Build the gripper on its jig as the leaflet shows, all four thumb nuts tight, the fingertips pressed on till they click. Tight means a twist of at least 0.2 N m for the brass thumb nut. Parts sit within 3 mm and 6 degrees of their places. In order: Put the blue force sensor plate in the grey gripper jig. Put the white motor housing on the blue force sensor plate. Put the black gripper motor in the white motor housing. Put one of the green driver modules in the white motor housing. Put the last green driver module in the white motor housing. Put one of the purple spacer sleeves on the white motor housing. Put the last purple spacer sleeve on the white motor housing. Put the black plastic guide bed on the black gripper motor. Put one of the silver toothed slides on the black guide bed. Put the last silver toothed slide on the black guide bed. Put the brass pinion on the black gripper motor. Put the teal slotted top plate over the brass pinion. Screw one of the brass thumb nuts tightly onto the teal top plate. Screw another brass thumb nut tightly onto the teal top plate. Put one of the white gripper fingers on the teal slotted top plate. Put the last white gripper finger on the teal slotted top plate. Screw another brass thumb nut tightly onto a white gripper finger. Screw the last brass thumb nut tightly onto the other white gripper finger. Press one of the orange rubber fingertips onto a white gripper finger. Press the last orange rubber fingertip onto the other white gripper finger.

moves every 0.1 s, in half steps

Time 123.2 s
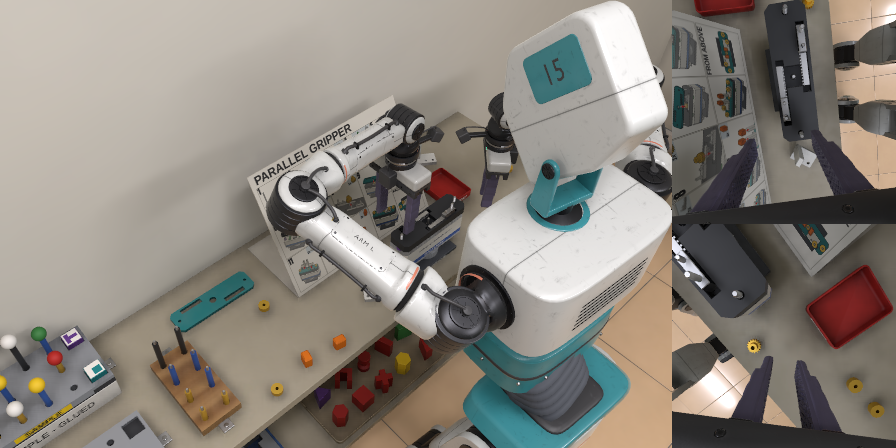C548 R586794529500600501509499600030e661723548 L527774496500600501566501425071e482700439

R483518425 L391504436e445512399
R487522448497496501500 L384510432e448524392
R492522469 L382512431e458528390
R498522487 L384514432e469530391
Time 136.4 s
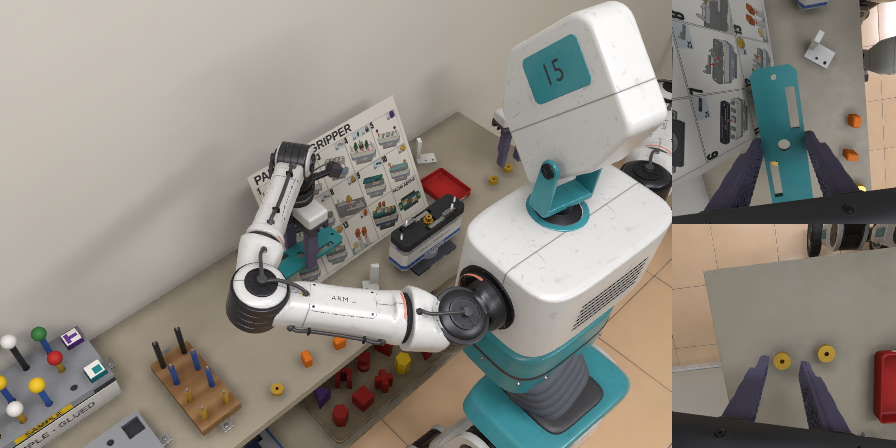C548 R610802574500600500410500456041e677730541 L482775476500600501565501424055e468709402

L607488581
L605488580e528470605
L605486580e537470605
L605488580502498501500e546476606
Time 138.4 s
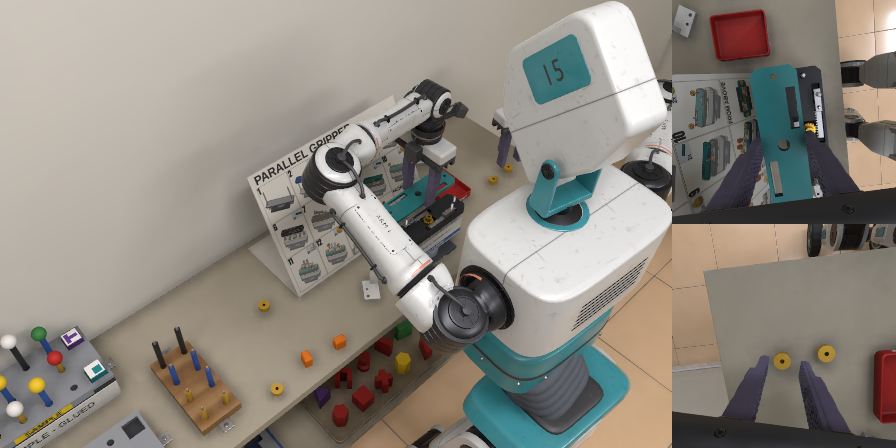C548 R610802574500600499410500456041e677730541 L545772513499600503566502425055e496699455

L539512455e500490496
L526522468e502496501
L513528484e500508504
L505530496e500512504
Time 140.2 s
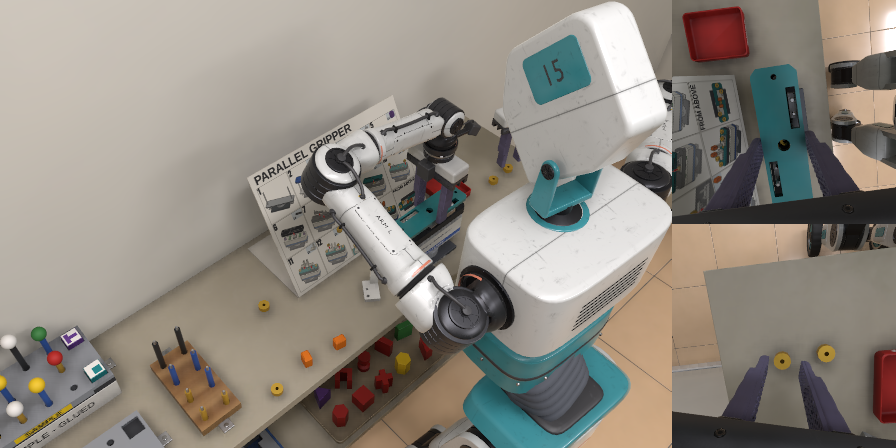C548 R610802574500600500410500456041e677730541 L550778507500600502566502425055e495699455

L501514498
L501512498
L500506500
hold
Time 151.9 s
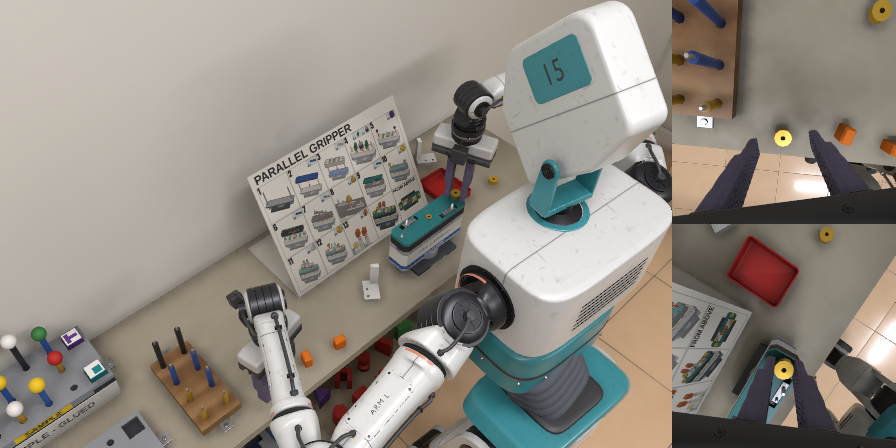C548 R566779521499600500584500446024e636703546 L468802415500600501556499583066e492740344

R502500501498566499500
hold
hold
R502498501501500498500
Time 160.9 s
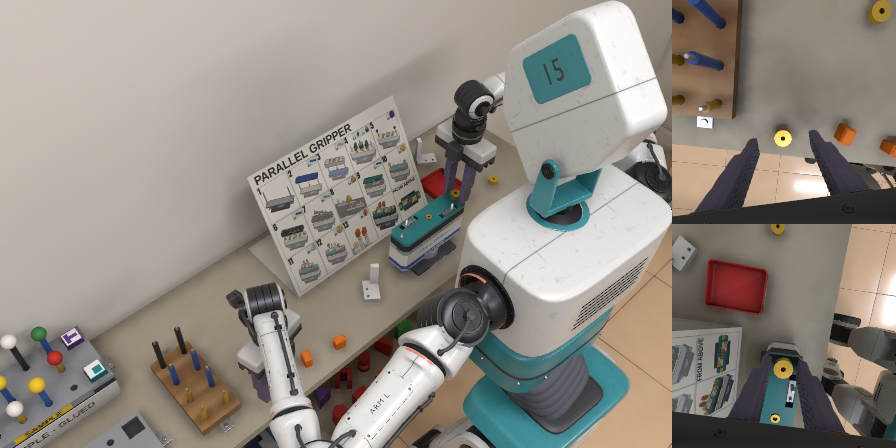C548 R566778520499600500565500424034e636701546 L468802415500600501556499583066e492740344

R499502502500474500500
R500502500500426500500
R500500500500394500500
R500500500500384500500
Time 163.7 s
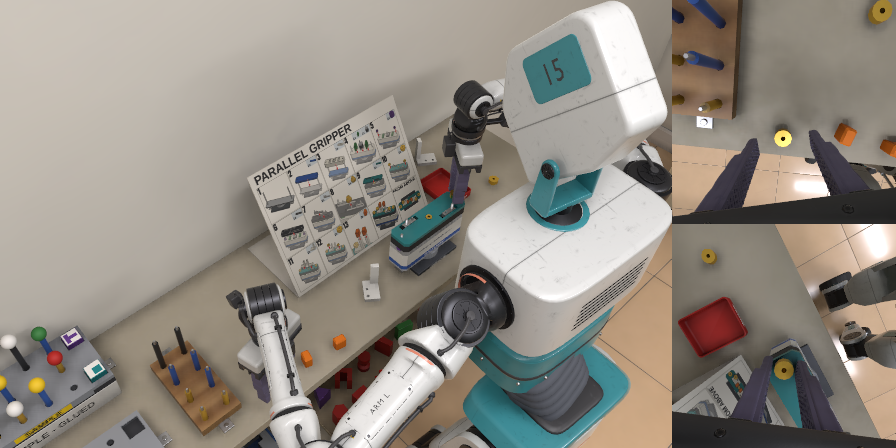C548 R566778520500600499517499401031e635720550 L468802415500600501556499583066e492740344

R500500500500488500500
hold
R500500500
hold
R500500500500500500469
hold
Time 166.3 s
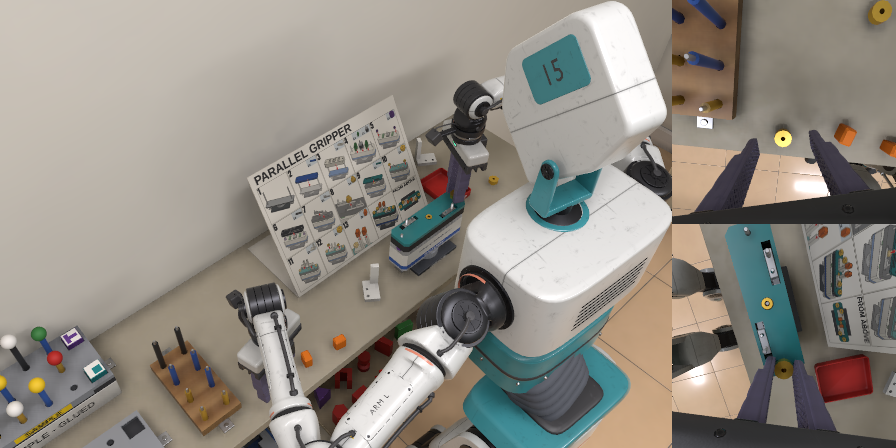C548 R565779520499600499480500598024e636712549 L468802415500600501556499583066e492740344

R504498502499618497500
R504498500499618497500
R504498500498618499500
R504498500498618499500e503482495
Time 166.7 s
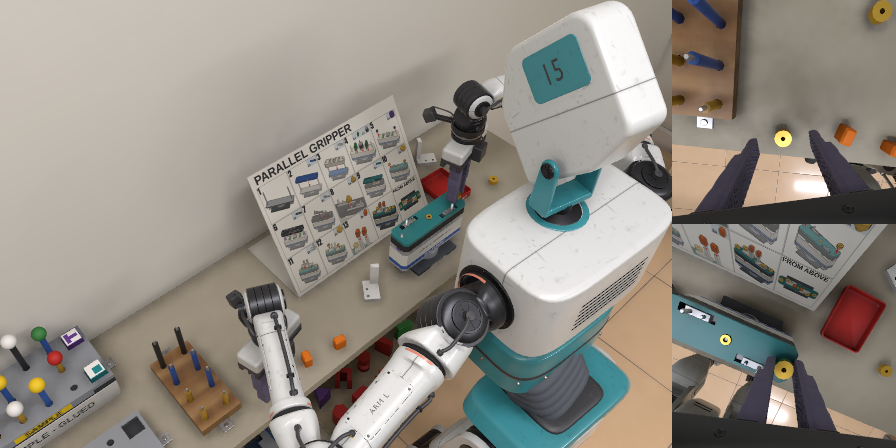C548 R565779521499600500563501577024e636710548 L468802415500600501556499583066e492740344

R503498499499618497500
R503498499499618497500
R503498499498616499500
R503498499500616500500e501478494
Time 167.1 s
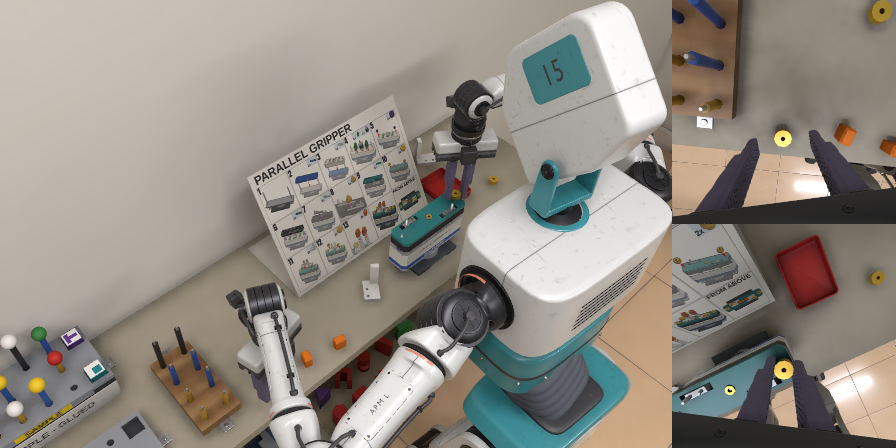C548 R566779521499600499600501500024e636706547 L468802415500600501556499583066e492740344

R503498499501618498500
R501498498499618497500
R501498498498610499500
R501498498500568500500
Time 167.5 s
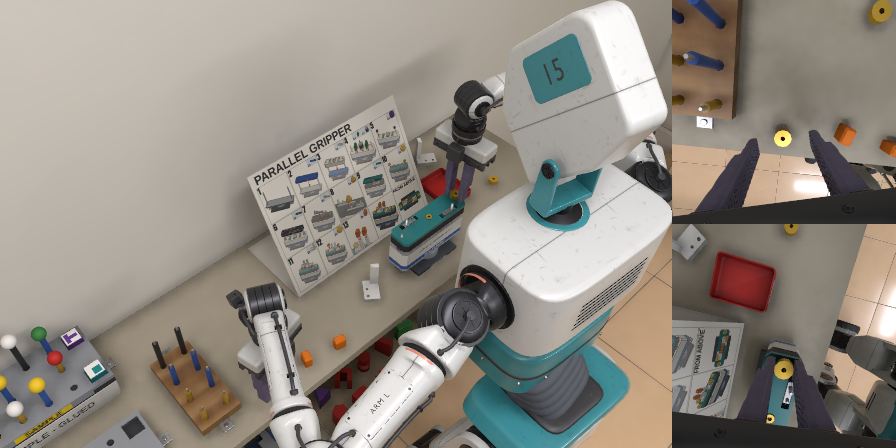C548 R566779521499600500568500427024e636702546 L468802415500600501556499583066e492740344

R501498498500524500500
hold
hold
R501498498500500500510
R501498498500500500507
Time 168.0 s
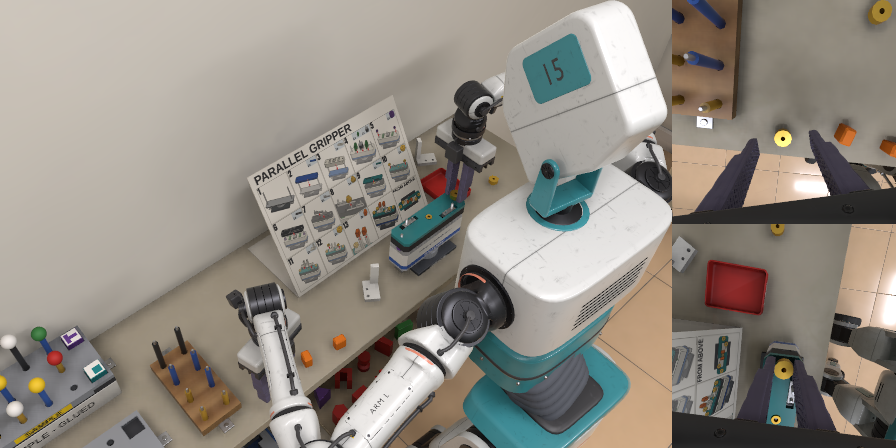C548 R566779521499600500565500424024e636702546 L468802415500600501556499583066e492740344

hold
R500498500
R499500502500490500500
R499502502500450500500
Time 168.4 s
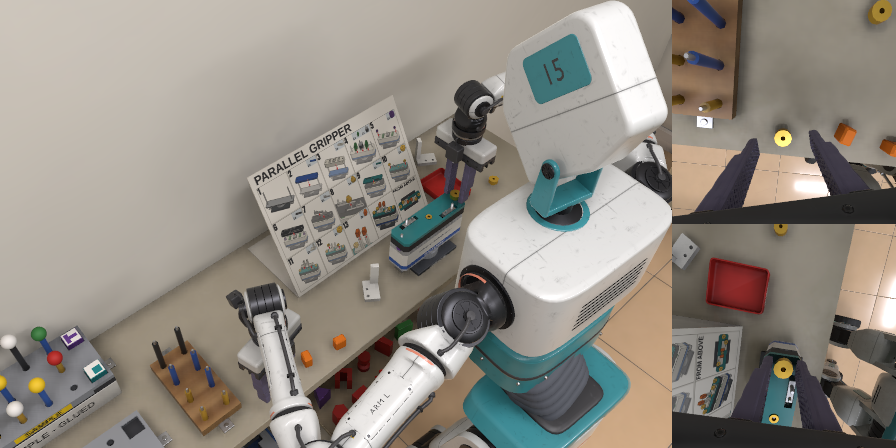C548 R566778521499600500570500429031e636702546 L468802415500600501556499583066e492740344

R500502500500406500500
R500502500500386500500e498512504
R500502500500384500500
R500500500500384500500
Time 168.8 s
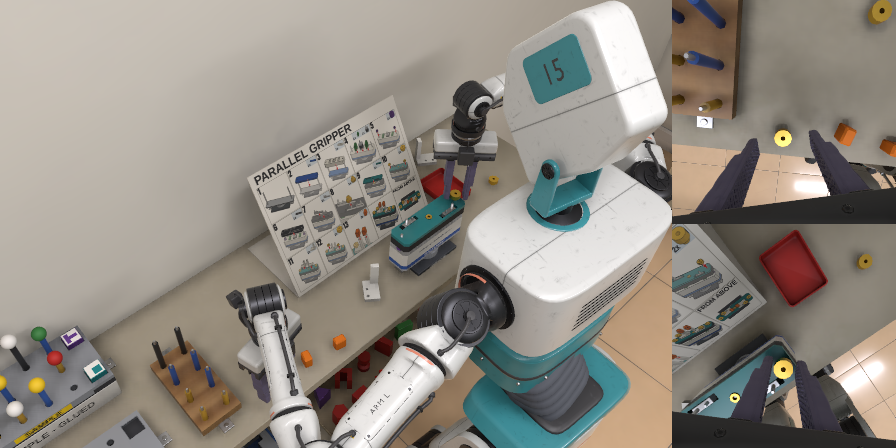C548 R566779520500600499600500505031e636705547 L468802415500600501556499583066e492740344

R500500500500382500500
R500502500502382501500
R500502500501382503500e501512503
R500500500500382500500
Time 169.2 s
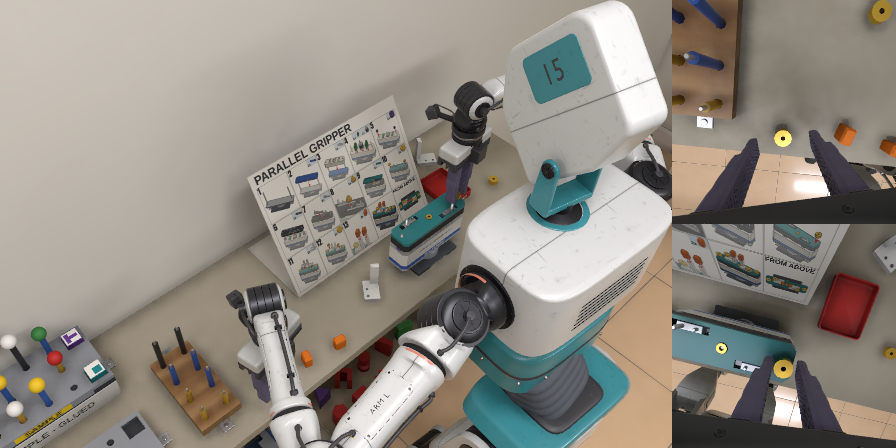C548 R566779521500600500559500581031e636709548 L468802415500600501556499583066e492740344

R500498500500384500500
R500500500500384500500
R500500500500382500500
R500500500500382500500e499510502
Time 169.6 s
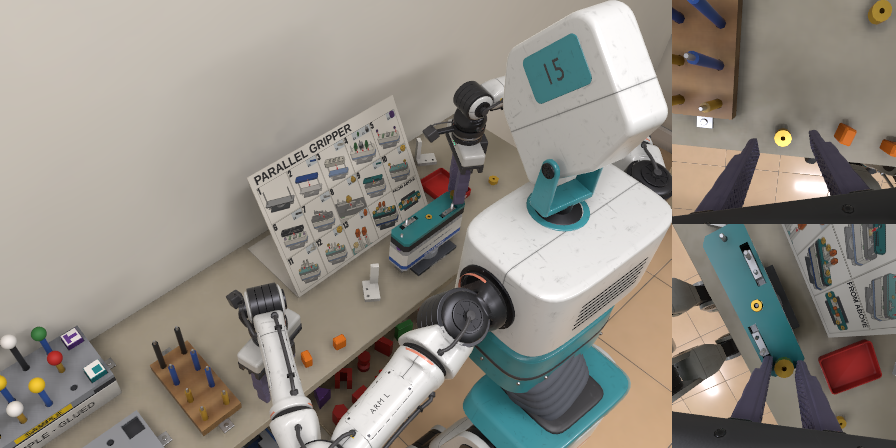C548 R566779520500600500475500597031e636712549 L468802415500600501556499583066e492740344

R500500500500382500500
R500500500500382500500
R500502500500384500500
R500500500500384500500e504506502
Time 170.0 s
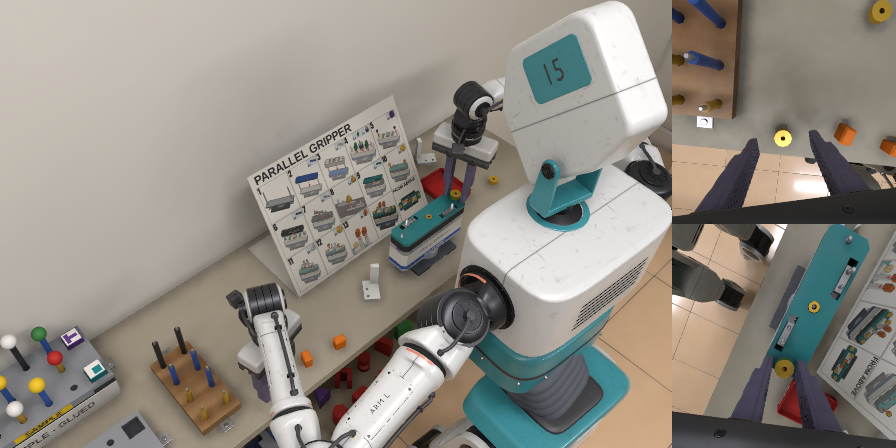C548 R566779521500600500405500532031e635715549 L468802415500600501556499583066e492740344

R500500500500382500500
R500500500500382500500
R500500500500382500500
R500500500500382500500
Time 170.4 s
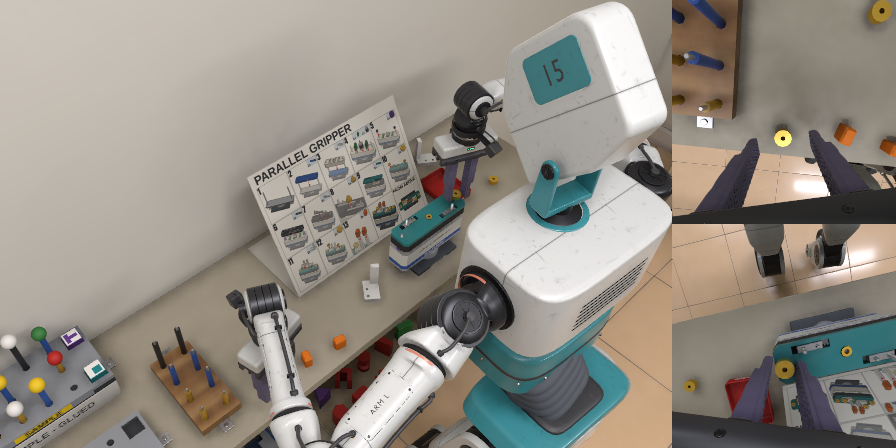C548 R566779521500600500410499456031e635718550 L468802415500600501556499583066e492740344

R500500500500384500500e497508501
R500500500500384500500
R500500500500382500500
R500500500500382500500e496506500
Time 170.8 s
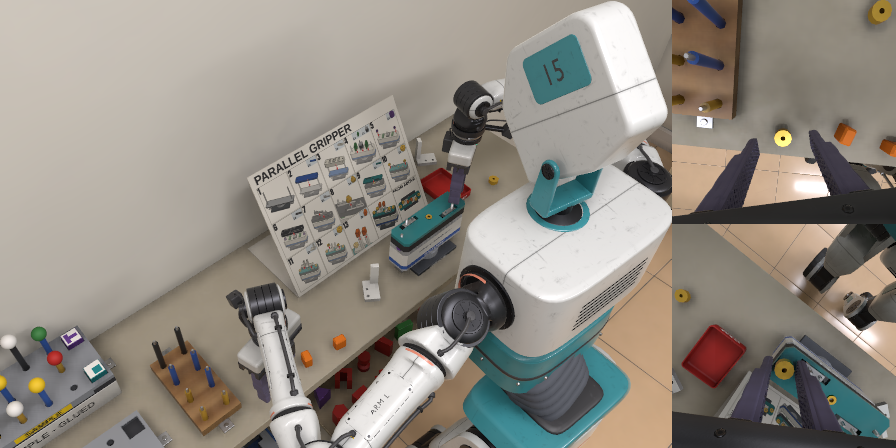C548 R566779521500600499477499403031e635720550 L468802415500600501556499583066e492740344

R500500500502390501500
R500500500502432501500
R500500500500476500500
hold
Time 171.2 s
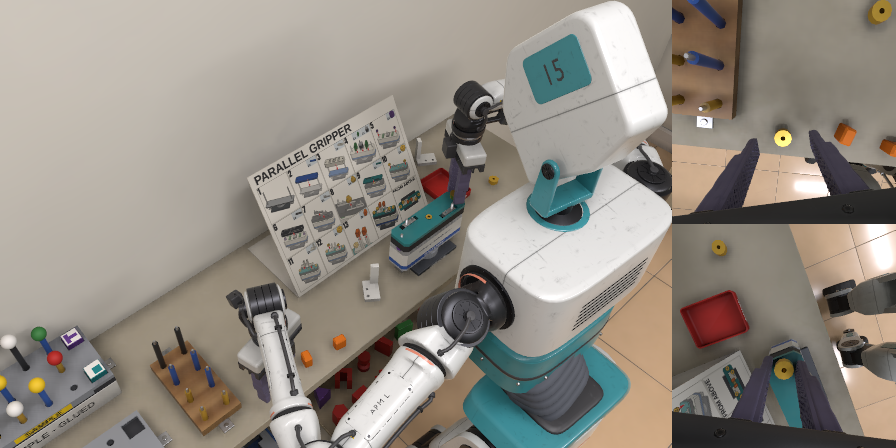C548 R566779521500600499519500402031e635721550 L468802415500600501556499583066e492740344

hold
hold
hold
R500502500
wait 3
R500500500500500500469
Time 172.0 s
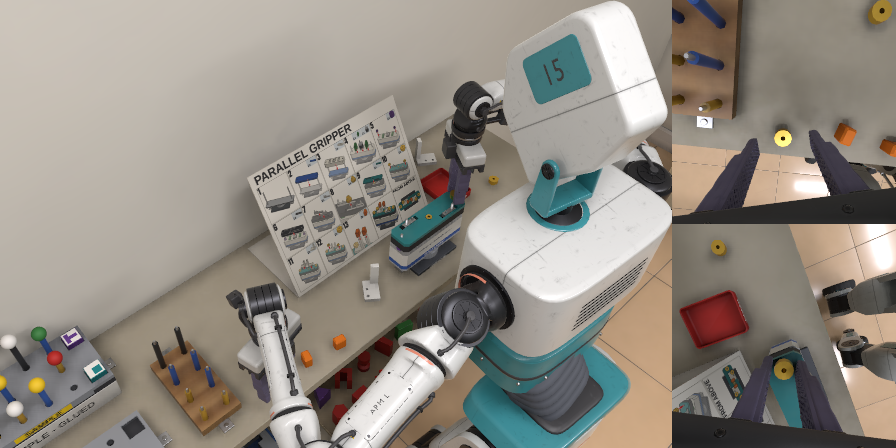C548 R566779521500600500518500402031e635721550 L468802415500600501556499583066e492740344

hold
hold
hold
hold
hold
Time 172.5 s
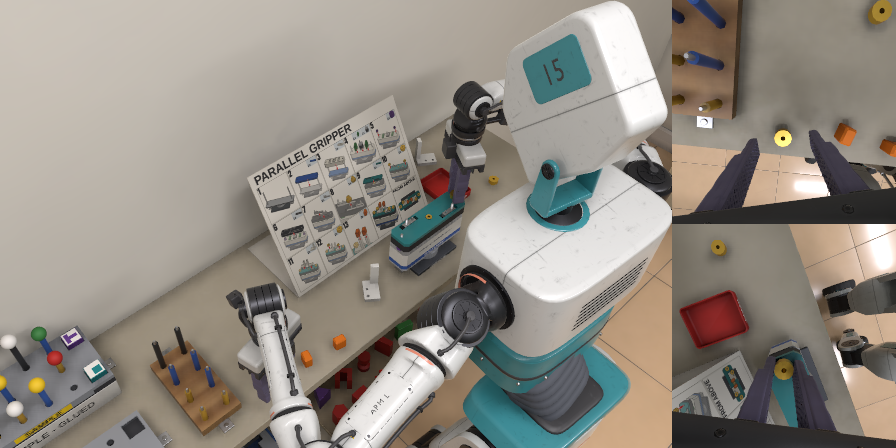C548 R566779521500600500518500402024e635721550 L468802415500600501556499583066e492740344

R500500500500526500500
R500500500500574500500
R500500500500606500500e503488499
R500500500500616500500
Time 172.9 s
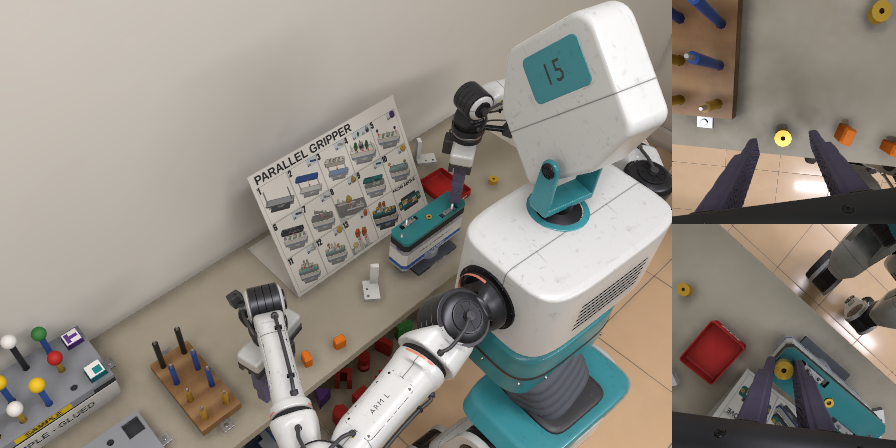C548 R566779520500600500462500408024e635720550 L468802415500600501556499583066e492740344

R500500500500618500500
R500500500500618500500
R501500503498618499500e505486498
R501500503498618499500
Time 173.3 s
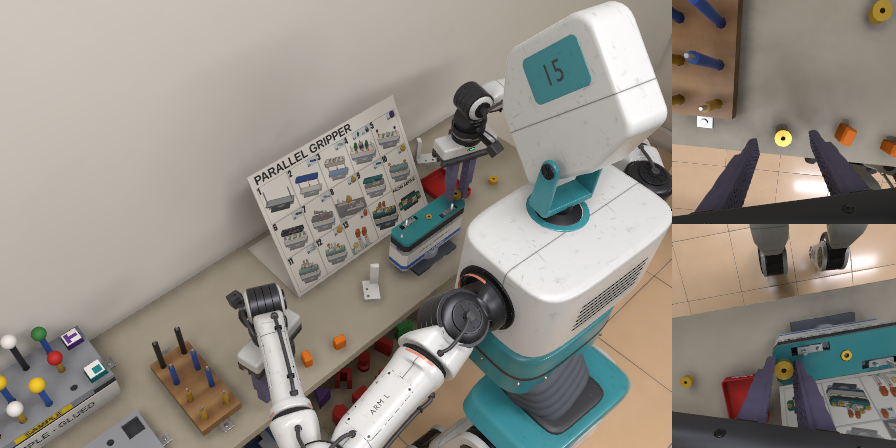C548 R566779520500600499402499482024e635717550 L468802415500600501556499583066e492740344

R501500503500618500500
R501500503501618498500
R502500501501618498500
R504500502500616500500e504484497
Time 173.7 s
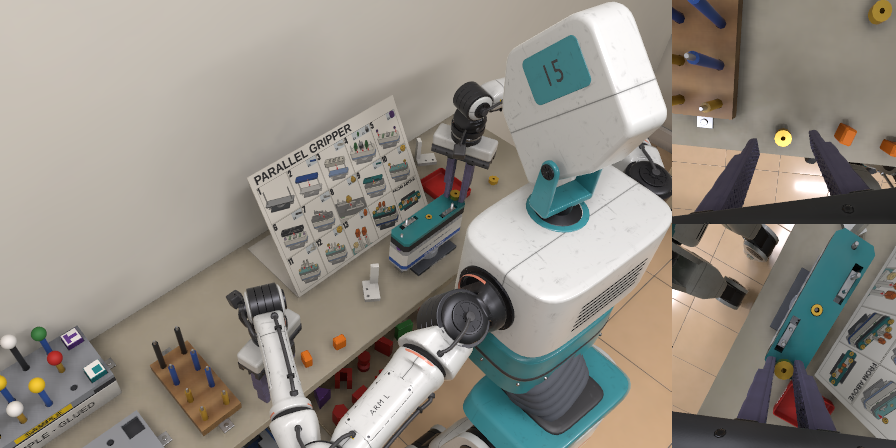C548 R565779520499600499417500556024e635716549 L468802415500600501556499583066e492740344

R504500502500616500500
R504500502501618498500
R504500502499618497500
R504500502499618497500e502480496
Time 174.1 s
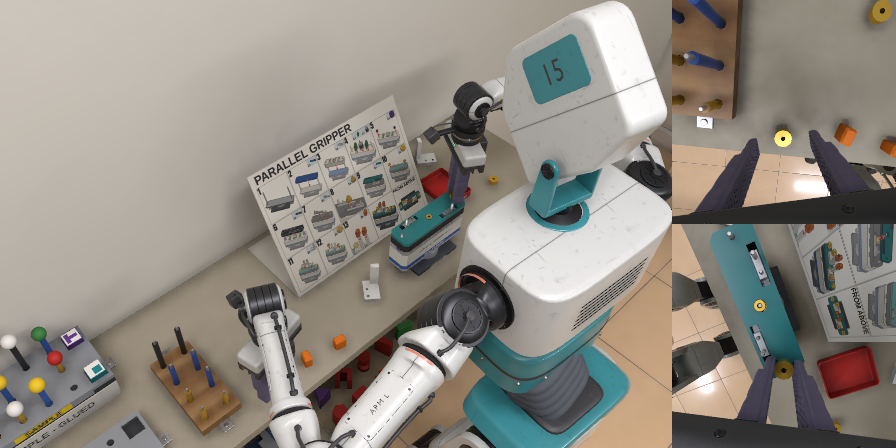C548 R565779520499600500502500600024e636712549 L468802415500600501556499583066e492740344

R504500500499618497500
R504500500499618497500
R504500500498618499500
R503500499498618499500
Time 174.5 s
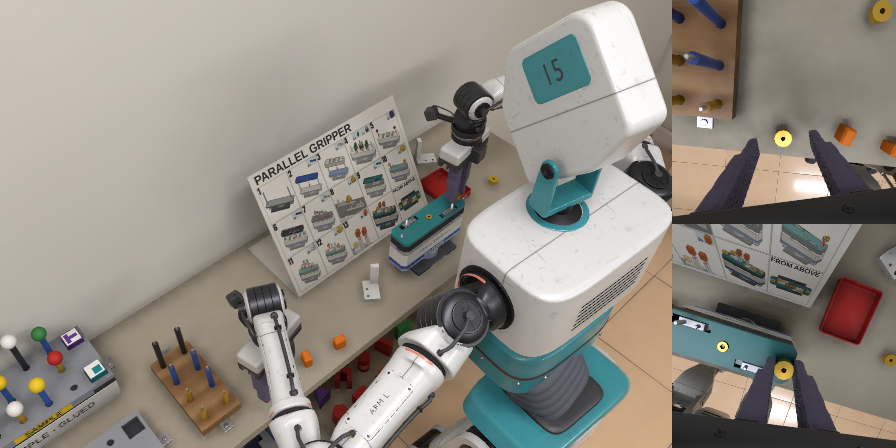C548 R565779521499600500572501570024e636710548 L468802415500600501556499583066e492740344

R503500499498616499500
R503500499498616499500e501478494
R503500499498618499500
R503498499498618499500
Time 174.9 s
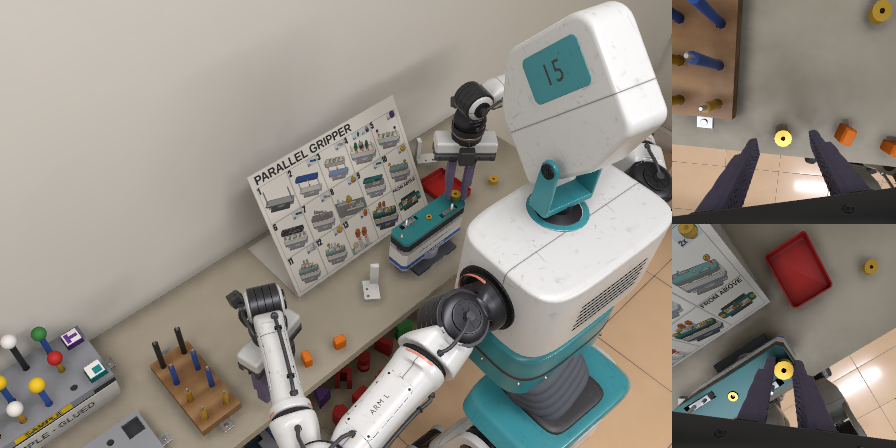C548 R566779521499600500599501489024e636706547 L468802415500600501556499583066e492740344

R503498499498618499500
R501498498499618497500
R501498498499590497500
R501498498500544500500
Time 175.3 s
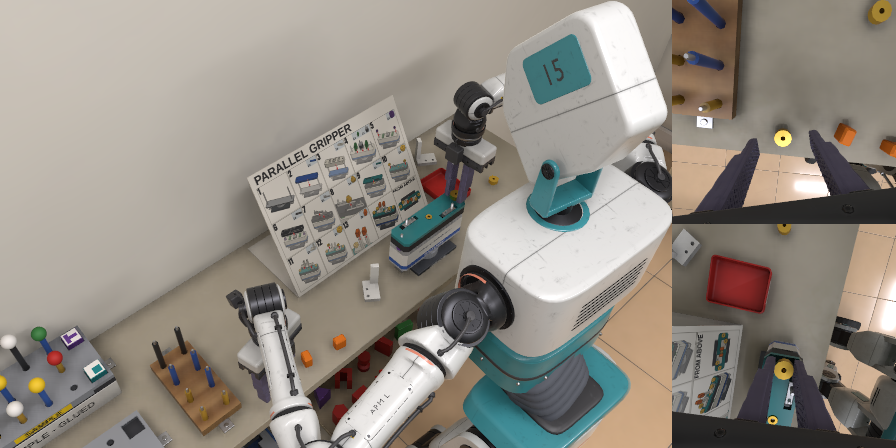C548 R566779521499600500566500425024e636703547 L468802415500600501556499583066e492740344

hold
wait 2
R501498498500498500510
R501498498500498500507
hold
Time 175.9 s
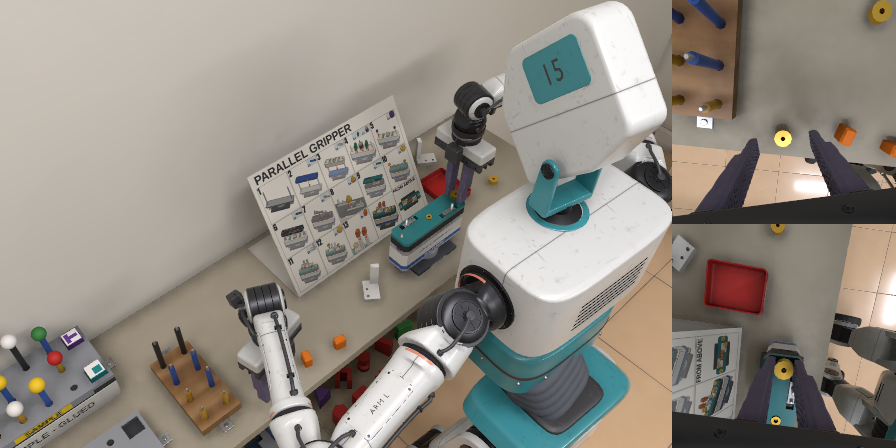C548 R566779520499600500565500424032e636703546 L468802415500600501556499583066e492740344

hold
R499500502500474500500
R499502502500430500500e499506502
R500502500500400500500
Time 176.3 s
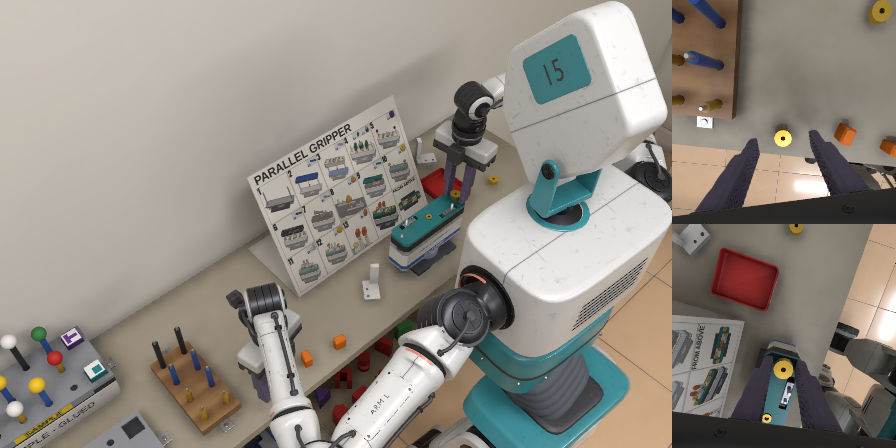C548 R566779520499600499581500442031e636704547 L468802415500600501556499583066e492740344

R500500500500390500500
R500500500500390500500
R500502500502390501500
R500502500502388501500e503510504
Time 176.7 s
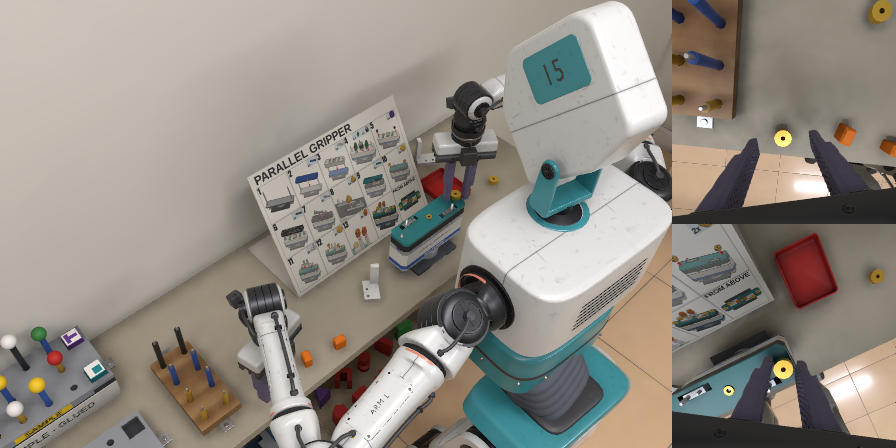C548 R566779520500600500598500521031e636708548 L468802415500600501556499583066e492740344

R500500500500388500500
R500500500500390500500
R500500500500390500500
R500500500500390500500
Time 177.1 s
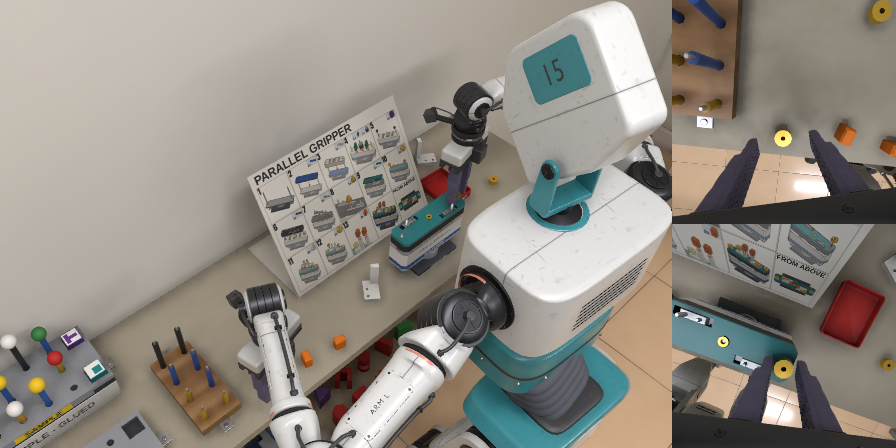C548 R566779520500600500550500587031e636710548 L468802415500600501556499583066e492740344

R500500500500388500500e501510503
R500500500499388502500
R500500500499390502500
R500500500500390500500
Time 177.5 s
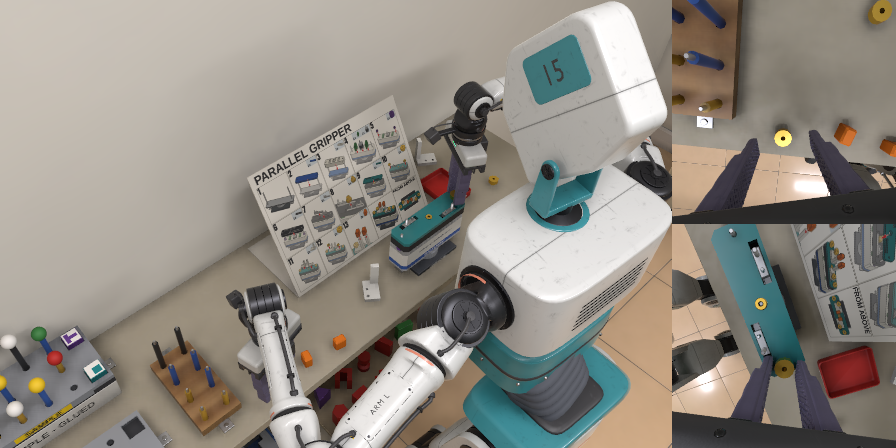C548 R566779520499600499469501595031e636713549 L468802415500600501556499583066e492740344

R500500500500390500500e497506501
R500500500500388500500
R500500500502388501500
R500500500502390501500
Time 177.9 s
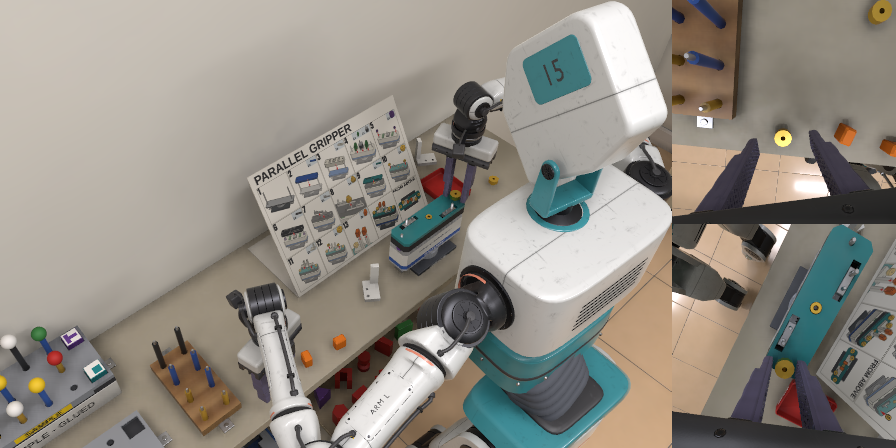C548 R566779520500600500408500540031e635716549 L468802415500600501556499583066e492740344

R500500500500390500500
R500500500500414500500e502502501
R500502500500458500500
R500500500
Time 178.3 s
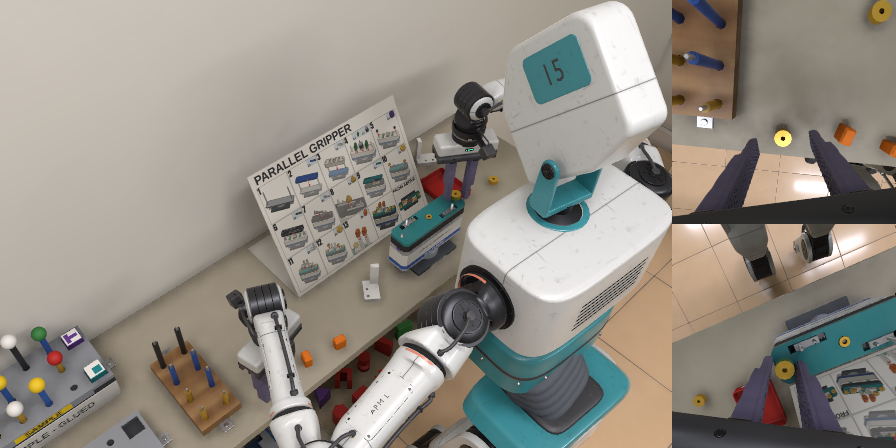C548 R566779520499600500402499482031e635717550 L468802415500600501556499583066e492740344

hold
hold
R500500500500500500469
hold
hold
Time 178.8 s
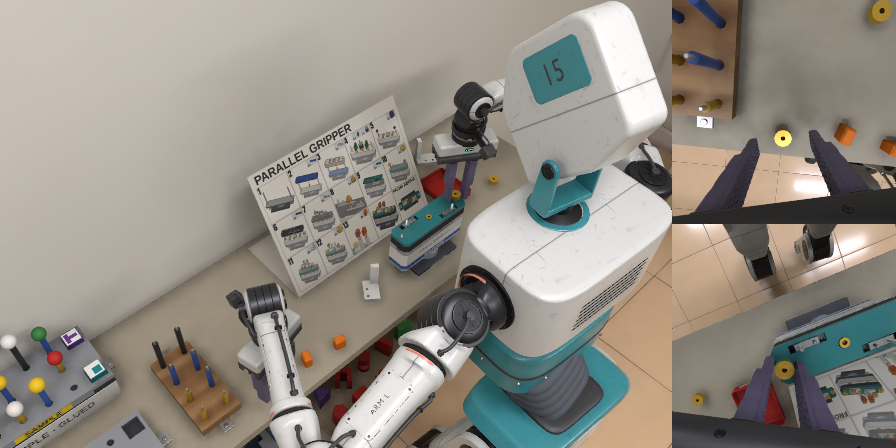C548 R566779520499600500402499481024e635717550 L468802415500600501556499583066e492740344

hold
R502500501501528498500
R502500501501574498500
R502500501500604500500
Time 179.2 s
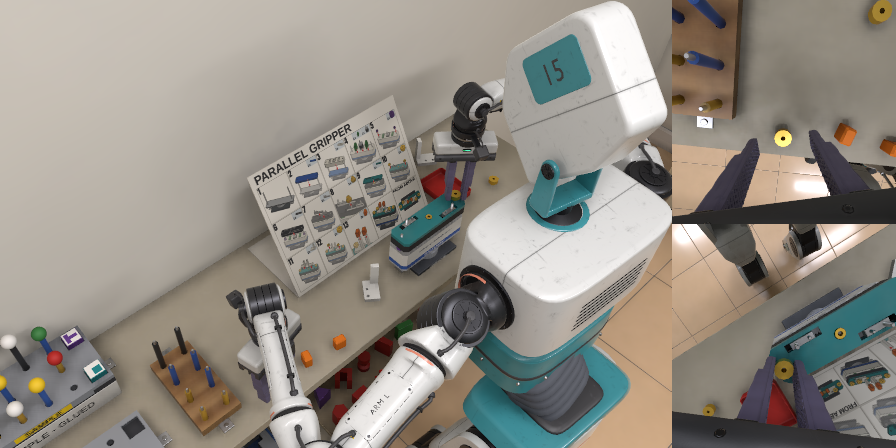C548 R566779520499600500400499507024e635716550 L468802415500600501556499583066e492740344

R502500501498614499500
R502500501498616499500e499488497
R502500501500618500500
R502500501501616498500
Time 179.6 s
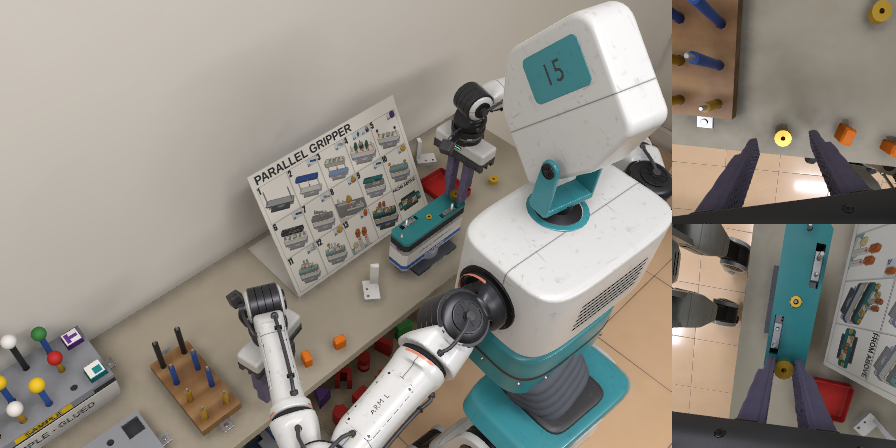C548 R566779520499600500441500581024e636714549 L468802415500600501556499583066e492740344

R502500501499616497500e504480497
R502500501498616499500
R503500499500616500500
R503500499499616497500
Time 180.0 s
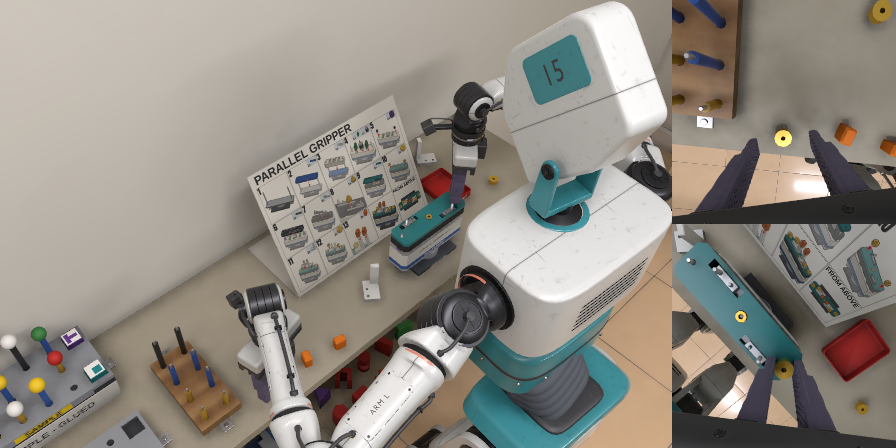C548 R566779520499600500524500597024e636711549 L468802415500600501556499583066e492740344

R503500499499616497500
R503500499500610500500
R502500501500600500500e502484496
R502500501498586499500
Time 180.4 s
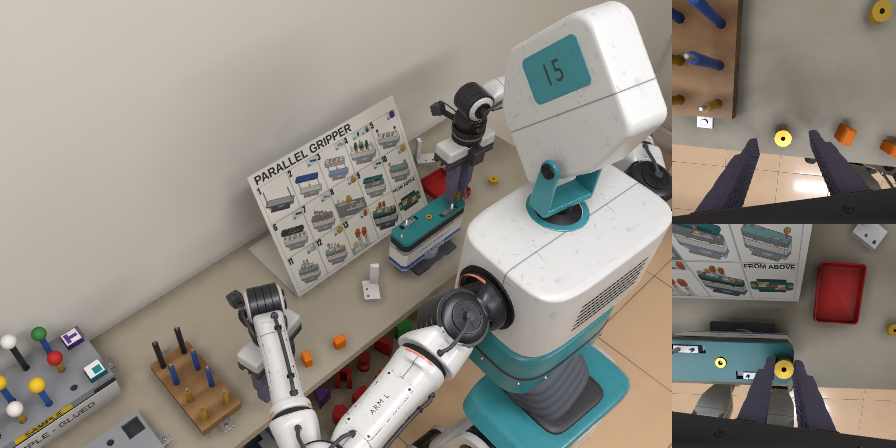C548 R566780520499600500587501549024e636709548 L468802415500600501556499583066e492740344

R502500501498574499500
R502500501501564498500
R502500501501552498500
R502500501500536500500
